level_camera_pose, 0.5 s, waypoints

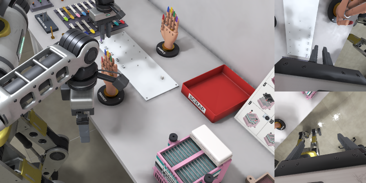R -89 601 487, 0 100 0, 10 0 -99, 110. L -82 776 1051, 0 100 -1, -84 0 -55, 16. Base. Camera 1758, 4 72 69, 100 -6 0
R478650372500600500510500401110 L480694513500600499416500445016 B500500500

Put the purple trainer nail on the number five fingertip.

L471720556500600500416500446016
